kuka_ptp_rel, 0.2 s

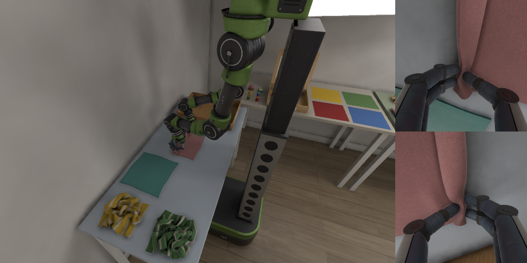R joints -19 5 69 8 -98 18, 445 -94 826, 27 0 -96, 96 0 27, 5, tips 0 -10 143, 12 12 145, -12 11 145. L joints -19 5 70 8 -98 19, 443 92 826, 27 0 -96, -96 0 -27, 4, tips 0 10 142, 12 -10 144, -12 -11 145. Torso joints 816. Base. Camera -20 869 1760, 27 -70 -66, -93 -36 0

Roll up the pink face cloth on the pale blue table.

R: PTP_REL {A1 -1.85, A2 -4.87, A3 5.18, A4 -2.16, A5 7.14, A6 1.82}
R: GRIP(0.0)
L: PTP_REL {A1 -2.00, A2 -5.04, A3 5.30, A4 -2.37, A5 7.41, A6 2.00}
L: GRIP(0.0)
